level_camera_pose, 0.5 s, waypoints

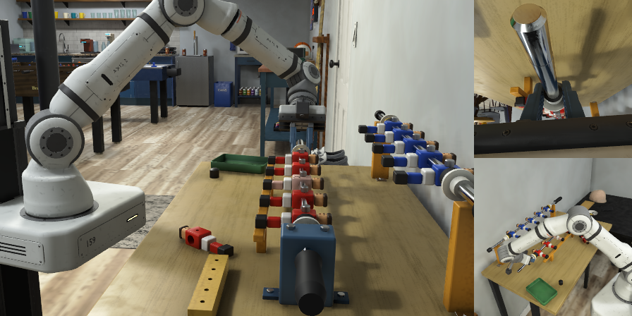R 151 258 1157, -9 71 -70, 99 0 -13, 24. Camera 331, 0 23 97, 100 0 0
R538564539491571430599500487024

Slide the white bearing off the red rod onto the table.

R540564581492579440599501488001
